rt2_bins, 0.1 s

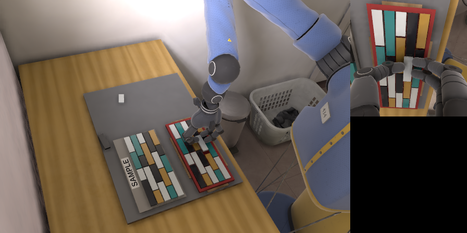R 534 -88 38, 0 -1 -100, -92 -38 0, 14, tips 0 -20 159, 15 16 160, -15 16 160. Base. Camera 742 637 1033, -9 -64 -76, -100 3 9

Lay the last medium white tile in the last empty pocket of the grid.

0 127 129 128 128 128 128 255 128 128 128 128 128 128 128 128 128 128 128 128
